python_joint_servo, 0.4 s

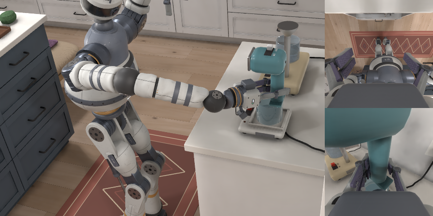R joints 118 25 42 56 -125 30 68, 682 -115 1054, 70 70 -14, 71 -71 0, 40. L joints 164 15 69 73 -29 -109 57, 272 70 1217, 0 0 -100, 0 -100 0, 120. Torso joints 442. Camera 934 -1403 1944, -38 72 -58, 91 39 -12
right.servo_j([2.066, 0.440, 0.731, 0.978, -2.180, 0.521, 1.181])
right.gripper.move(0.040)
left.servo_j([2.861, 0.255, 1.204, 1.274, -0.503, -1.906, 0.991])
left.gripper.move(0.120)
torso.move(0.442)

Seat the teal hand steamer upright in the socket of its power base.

right.servo_j([2.062, 0.438, 0.729, 0.974, -2.180, 0.523, 1.183])
right.gripper.move(0.072)
left.servo_j([2.859, 0.256, 1.203, 1.276, -0.503, -1.904, 0.991])
